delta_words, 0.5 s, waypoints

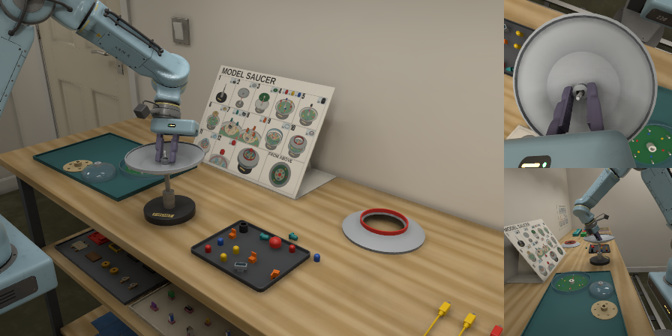R -210 404 971, -9 87 -49, -98 0 19, 21. Base. Camera 552, 0 41 91, 100 0 0

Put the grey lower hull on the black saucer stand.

R left 1 down 6 away 1 close 21
